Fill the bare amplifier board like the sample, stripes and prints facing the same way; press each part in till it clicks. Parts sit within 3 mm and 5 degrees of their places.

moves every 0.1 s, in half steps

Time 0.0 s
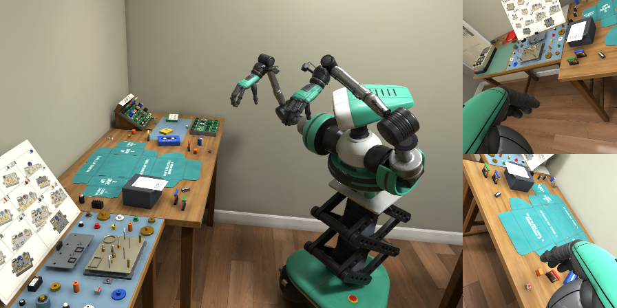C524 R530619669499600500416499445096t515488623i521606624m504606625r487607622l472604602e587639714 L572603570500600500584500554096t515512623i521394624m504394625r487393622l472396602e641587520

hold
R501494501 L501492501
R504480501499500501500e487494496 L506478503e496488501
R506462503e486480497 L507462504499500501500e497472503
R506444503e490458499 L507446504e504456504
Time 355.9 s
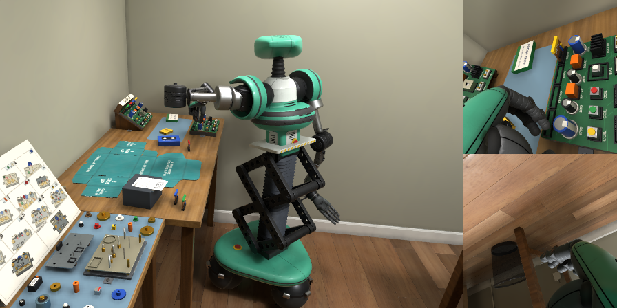C524 R661775676539501408560576526096t515488623i521606624m504606625r487607622l472604602e635672696 L471665724501600499551499414024t515472624i524434625m506433625r490459565l478461559e453605623

L490500436500572500500
L492502438499570499500l501500500
L492502438499570499500
L490500439500570500500
L489500438501572499500
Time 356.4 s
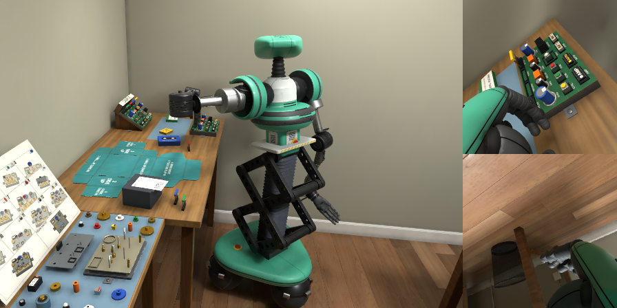C524 R661775676539501408560576526096t515488623i521606624m504606625r487607622l472604602e635672696 L469665708500600499493499400024t515473624i524434625m506433625r490460566l479461559e462607600

L490502439500572497500
L490502439499572499500
L492502438499572499500
L492502438499572499500
L492504438499572499500
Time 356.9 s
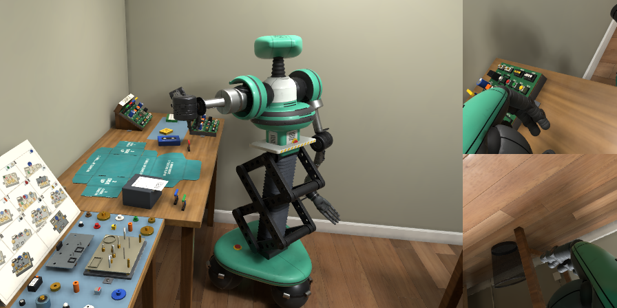C524 R661775676539501408560576526096t515488623i521606624m504606625r487607622l472604602e635672696 L466665693500600500437500422024t515473624i524434625m506433625r490460566l479461559e466607595

L492504438499572499500
L492504438497570500500
L490504442497566500500
L493504451497558500500
L496506462497544500500
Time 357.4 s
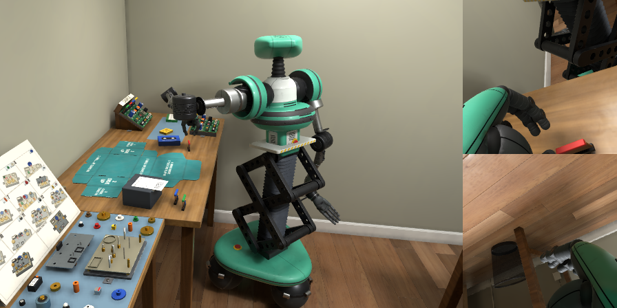C524 R661775676539501408560576526096t515488623i521606624m504606625r487607622l472604602e635672696 L464666679500600501405500467024t515473624i524434625m506433625r490460566l479461559e466607595

L496506476497530500500
L499504487
L499502496499506499500
hold
L500500500
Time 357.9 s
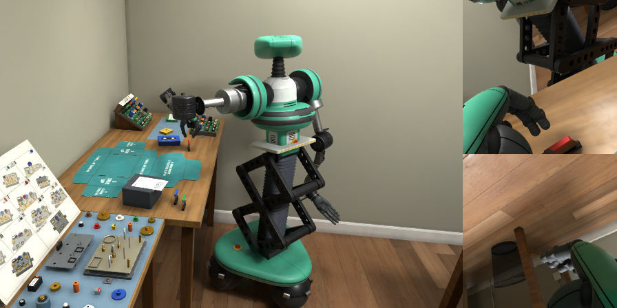C524 R661775676539501408560576526096t515488623i521606624m504606625r487607622l472604602e635672696 L464667675500600501402501481024t515473624i524434625m506433625r490460566l479461559e465607596

hold
hold
L500520500499500501500
L497538500
L497542500
L497532500
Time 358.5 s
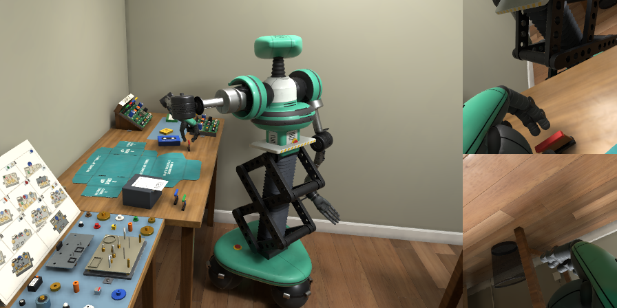C524 R661775676539501408560576526096t515488623i521606624m504606625r487607622l472604602e635672696 L463673675500600500402500481024t515473624i524434625m506433625r490460566l479461559e464608597

L500520500
L500512500
hold
hold
hold
Lt500498500i500503500m500502500
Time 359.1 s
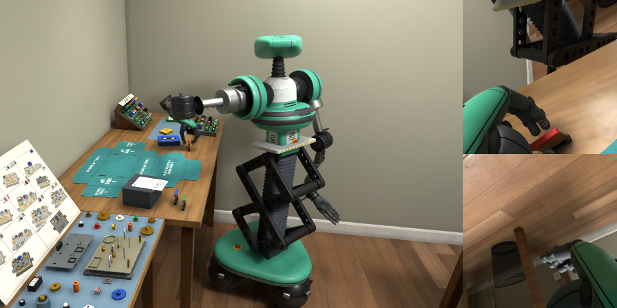C524 R661775676539501408560576526096t515488623i521606624m504606625r487607622l472604602e635672696 L463676675500600500402500481024t515472624i524434625m506433625r490460566l479461559e464608598

Lt500495500i500505500m500504500
Li500505500m500504500
Lt500496500i500505500m500504500
Lt500496500i500505500m500504500
Lt500496500i500505500m500504500
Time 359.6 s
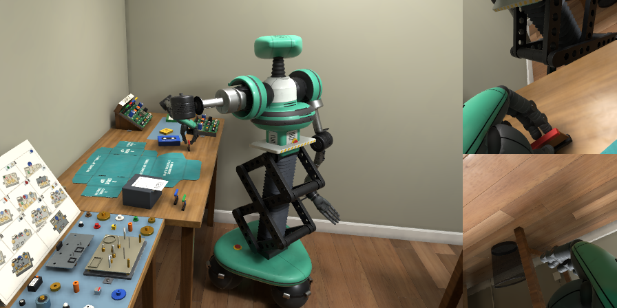C524 R661775676539501408560576526096t515488623i521606624m504606625r487607622l472604602e635672696 L463676675500600500402500481010t515466624i524442626m506440625r490460566l479461559e464608598

Lt500496500i500506500m500505500
Lt500496500i500506500m500505500
Lt500501500i500503500m500505500
Lt500497499i499502499m500500499
Lt501491497i499503498m500501498r500499499l500500499
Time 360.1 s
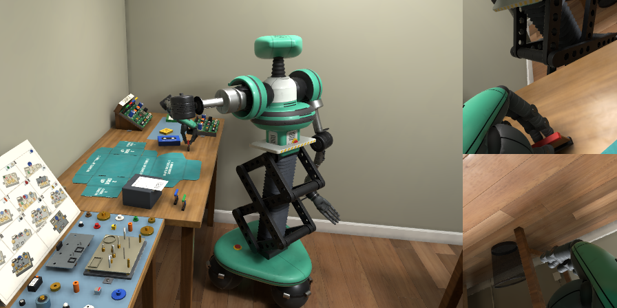C524 R661775676539501408560576526096t515488623i521606624m504606625r487607622l472604602e635672696 L463676675500600500402500481006t515465625i524446626m506444625r490460566l479461559e464608598

Lt501486496i498505498m500502498r500500497l500500497
L500498500m499505498
L501492499r500500497l501500497
L500482500t502490497i499507497r500500497
L501470501m500505498r500500497l501499498
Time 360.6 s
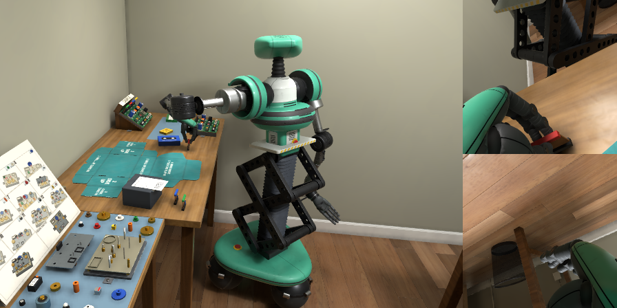C524 R661775676539501408560576526096t515488623i521606624m504606625r487607622l472604602e635672696 L463674675500600500402500481004t515463624i524445626m506443625r490460561l479460555e464608598

L501458501r500500497l500500498
L500454500
L500456500t501489496r500499497l500500498
L500472500
hold
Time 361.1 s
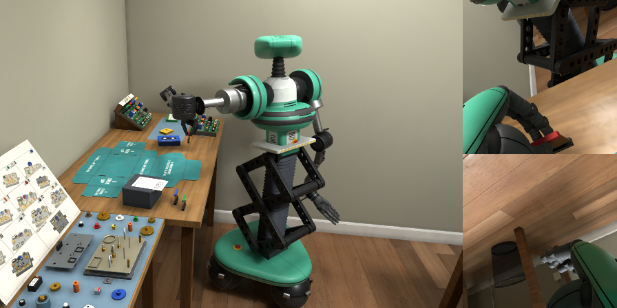C524 R661775676539501408560576526096t515488623i521606624m504606625r487607622l472604602e635672696 L463664675500600500402500481004t515463624i524446625m506443625r490459557l479460552e465607596

Li498506498r499499499l500499499
hold
hold
L501492521r500498499l500499499
L501486547499502499500
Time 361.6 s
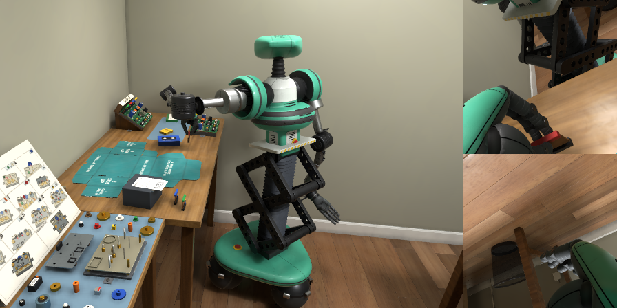C524 R661775676539501408560576526096t515488623i521606624m504606625r487607622l472604602e635672696 L463664678500600500402500481004t515463624i524445626m506443625r490458556l478458551e464607597

L499486578499504499500
L500490596
L500492607501506499500e456496598
L501494609501506499500
L500496607501506499500
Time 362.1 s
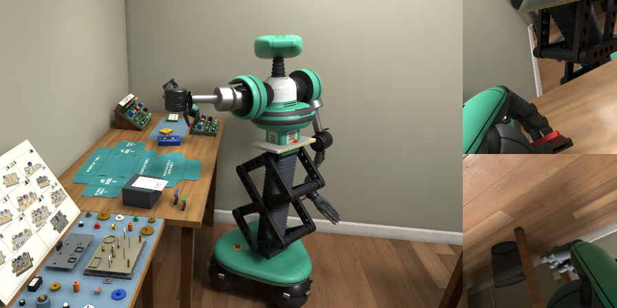C524 R661775676539501408560576526096t515488623i521606624m504606625r487607622l472604602e635672697 L463661702502600499401501486004t515463624i524445626m506443625r490457556l478458551e454607619

L501500606501506499500
L500502607
L500504607503504500500e494500610
L500506607501506499500
L501506606501506499500
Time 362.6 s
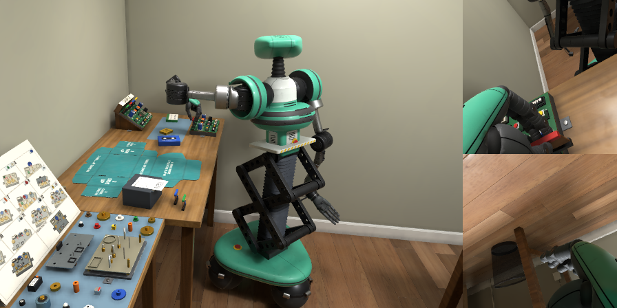C524 R661775676539501408560576526096t515488623i521606624m504606625r487607622l472604602e635672696 L464662729503600499401503490004t515463624i524445626m506443625r490457556l478458551e451608646

L501510600501506499500
L500512591
L499516569501504501500
L500514548
L499512524
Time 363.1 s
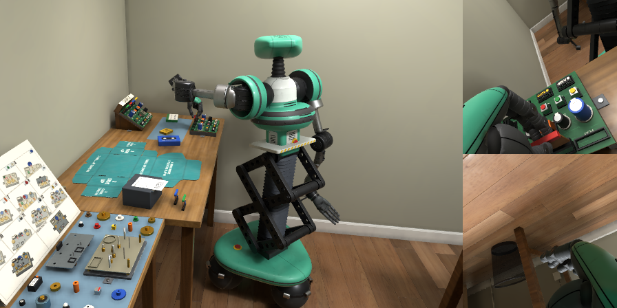C524 R661775676539501408560576526096t515488623i521606624m504606625r487607622l472604602e635672696 L464665747504600499400504494004t515463624i524445626m506443625r490457556l478458551e457611669

L499508510
hold
hold
hold
L500502500500504497500
L499504501499506496500
